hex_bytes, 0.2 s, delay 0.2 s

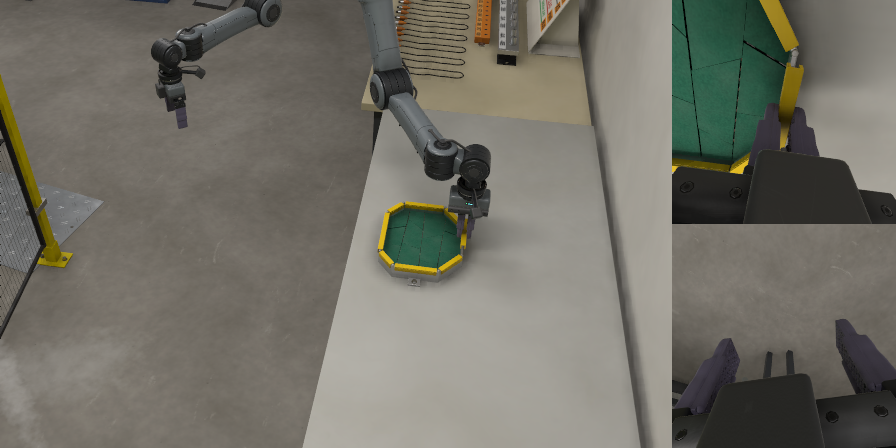R -473 1242 1910, 0 100 0, -46 0 89, 94. L 326 1232 1380, 0 100 0, 98 0 -18, 12. Base. Camera 1301, 0 66 75, 100 -1 0

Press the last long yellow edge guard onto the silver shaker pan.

8008008008008008000007FF7FF87F800800800FFF800800800
